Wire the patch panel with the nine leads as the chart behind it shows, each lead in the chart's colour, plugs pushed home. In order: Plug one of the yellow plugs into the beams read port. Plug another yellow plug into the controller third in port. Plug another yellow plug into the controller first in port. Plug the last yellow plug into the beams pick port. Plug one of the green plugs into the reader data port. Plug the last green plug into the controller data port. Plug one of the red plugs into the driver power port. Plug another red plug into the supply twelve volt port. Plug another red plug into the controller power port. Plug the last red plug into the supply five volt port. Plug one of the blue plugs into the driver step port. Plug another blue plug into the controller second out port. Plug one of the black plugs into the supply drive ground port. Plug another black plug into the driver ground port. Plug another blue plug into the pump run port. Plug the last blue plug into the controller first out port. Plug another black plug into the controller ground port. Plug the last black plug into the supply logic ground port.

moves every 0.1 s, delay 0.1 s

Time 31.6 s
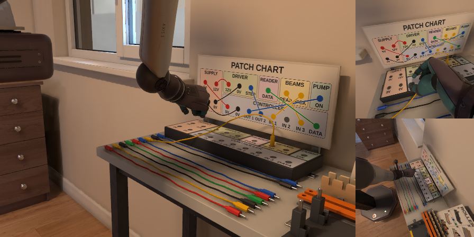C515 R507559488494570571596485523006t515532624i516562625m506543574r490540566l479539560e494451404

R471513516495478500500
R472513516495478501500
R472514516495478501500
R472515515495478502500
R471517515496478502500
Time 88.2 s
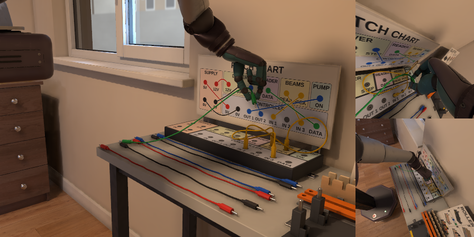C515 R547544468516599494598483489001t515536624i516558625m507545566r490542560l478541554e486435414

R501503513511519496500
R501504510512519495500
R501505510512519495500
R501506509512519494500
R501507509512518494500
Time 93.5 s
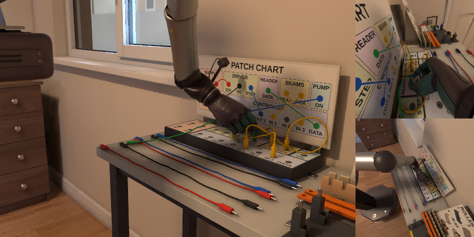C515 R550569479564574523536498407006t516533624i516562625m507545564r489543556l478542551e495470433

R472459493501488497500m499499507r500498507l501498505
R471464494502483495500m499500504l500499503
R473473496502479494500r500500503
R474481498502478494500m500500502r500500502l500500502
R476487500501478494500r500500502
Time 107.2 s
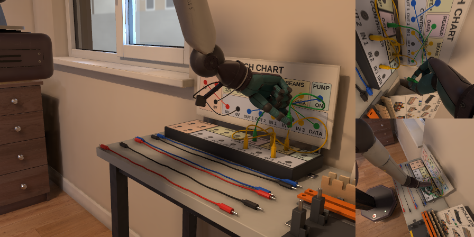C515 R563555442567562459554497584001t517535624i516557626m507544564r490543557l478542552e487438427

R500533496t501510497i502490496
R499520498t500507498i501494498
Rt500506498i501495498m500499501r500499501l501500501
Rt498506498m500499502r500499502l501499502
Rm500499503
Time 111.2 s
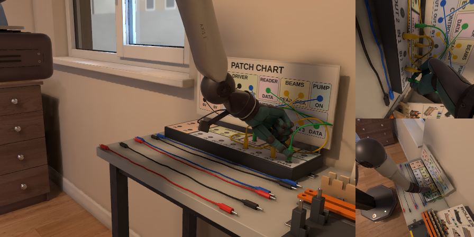C515 R564573441563568461548505587000t514536624i516557625m507544568r490540559l478540554e492451425

Rt502495500l500500502
R499499500i499504501r500500502l500500502
R499495499t500499500r500500502
R499491498m500500501r500500501l500500502
R500491498
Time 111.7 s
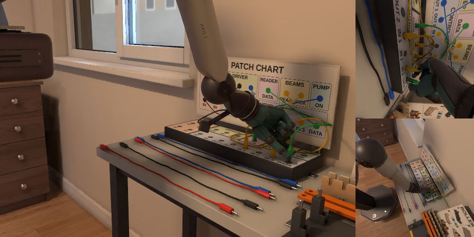C515 R564573441562568461548506587008t515531624i515563626m506543574r490540565l478540558e492450425

Rt500501500l501500501
Ri500499499
Rl501499501
Rt500503501i501494500
Ri501496500
Rt500504500i501496500
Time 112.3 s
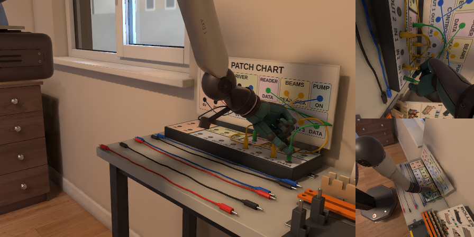C515 R564571440563568461548506587006t515532624i515562625m506543574r490540566l479539560e492449425

Rt499506500i500495500
Rt500507498i500494498
Rt502521492i503480492m500500497r500500498l500500498
Rt504534485i506468484r500500497
Rt504537482i507465481m500500497l501500497
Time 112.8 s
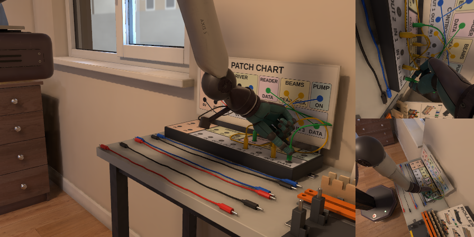C515 R564571440563568461548506587000t515536624i516557625m506544573r490540565l479539559e492449425

R498500499m500500497r500500497
R497502497m500500497r500500497l501501497
R496505496t503528487i505471486m500500497r500500497
R496508496m500500497r500500497l500500498
R495510496t504532484i506468483m500500497r500501497l500500498
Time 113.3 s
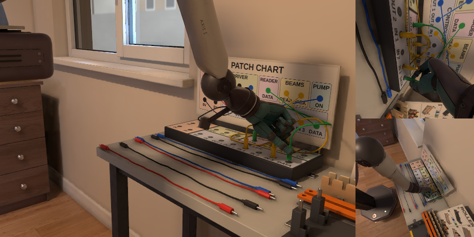C515 R564571440563567461548505588000t515538624i516558626m506544569r490540561l479540555e492449425

R496511496t505534482i507465480m500500497l500500498
R496511496m500500497r500501498l500501498
Rm500500497r500501498
Rt506533483m500501498l500501499
R496507496
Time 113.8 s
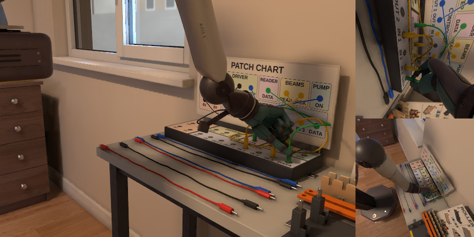C515 R564572440563567462548505588000t514539624i516559626m506544564r490541557l479541552e493451425

Rm500501499r499501499l500501499
hold
R497505497t505530485i507467483m501500500r500501500
R499501500t503516493i503481492m500500502r500499504l501498502
R500498501t502499499i501498498m500499506r500498508l500499504
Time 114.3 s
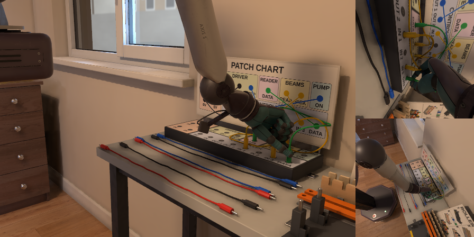C515 R563572440563567462548505587000t514539624i516559626m507545563r490542556l478542551e493451425

R499496501t501493500i500504499m499499506l500498505
R496491503t501493500i500505500
R491483505t500494501m500500502r500500502l500500502e493484502
R485473509501500500500t500499501i499500501m500500502r500500502l501500502e489475502
R477464512503501500500m500500502e484466501
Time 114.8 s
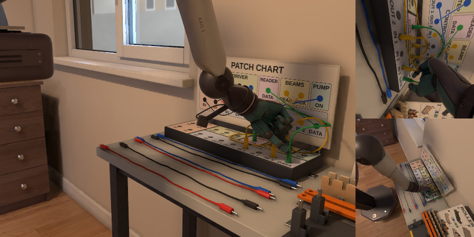C515 R562569441562568461548506587009t515530624i516563625m506544570r490540564l478540557e491448426

R471459515507501499500t500502500i500498500m500500502l501500502
R464460517512502499500m500500502l500500502
R461466518517502499500m500500502
R459473518520502500500m500500502
R460481519521501501500
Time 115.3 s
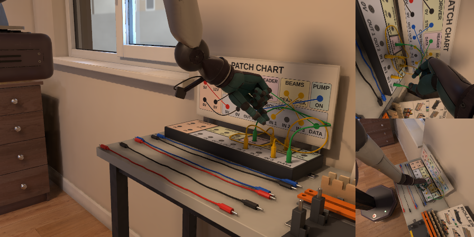C515 R548553449562573471550491586006t515532625i516561626m506544573r490540566l478539559e484432423

R460488519521501503500
R460494519522500505500
R461498519522499506500e506507475
R461501519521499507500e508512475
R461504519520498509500
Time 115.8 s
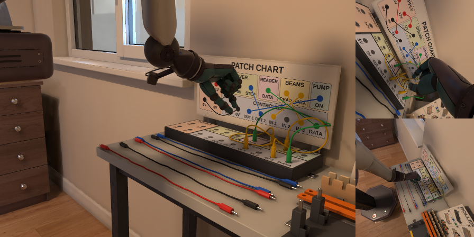C515 R530549458557582496552467579006t515532625i516561626m506544574r490540566l478539559e483429413

R461507520519497510500
R461509521518496512500
R462511522517496513500
R462512522516495514500
R463514522515495516500
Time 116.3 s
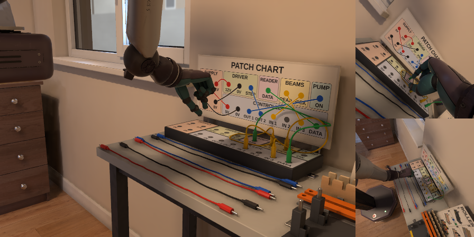C515 R510554470540588525556455569006t515532625i516561626m506544574r490540566l478539559e489439404

R464515522514495517500e511528485
R465516523512496518500e511528487
R466516523511496519500
R467516522509496520500
R468516522508496520500
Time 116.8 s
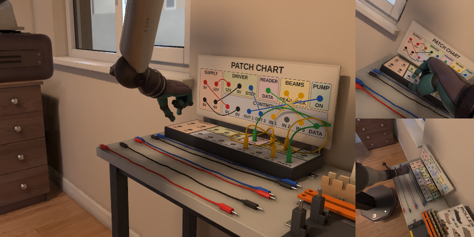C515 R494561481512589543564460565006t515532625i516561626m506544574r490540566l478539559e493451399

R469516522506496521500
R471517521505497521500
R473518521504498522500
R473519520503499522500
R475519520502499522500
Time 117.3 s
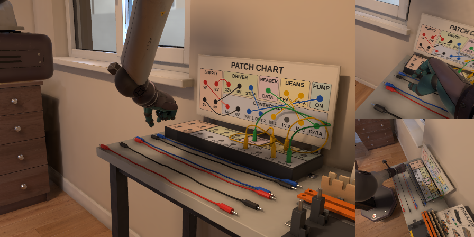C515 R481568490484586549571475566006t515532625i516561626m506544574r490540566l478539559e496460398

R476521519500500522500
R480523516499501520500
R485525512499501515500
R491521507499501510500
R495512503
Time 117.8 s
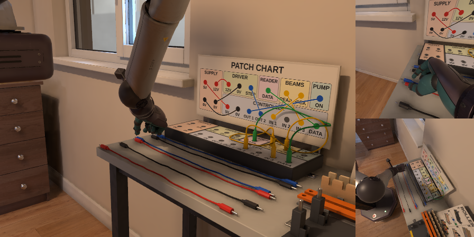C515 R471578497460577549576497565006t515532625i516561626m506544574r490540566l478539559e498473400

hold
hold
hold
R504500491
R508501483
R510502476
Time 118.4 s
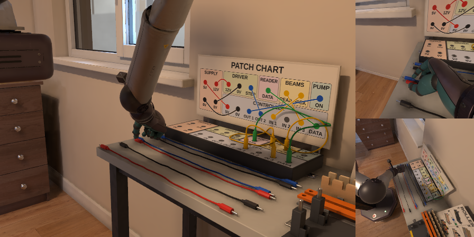C515 R471580496458577549576500565006t515532625i516561626m506544574r490540566l478539559e498477400

R509502477
R507506484
R503510492
R500510498
R498508499
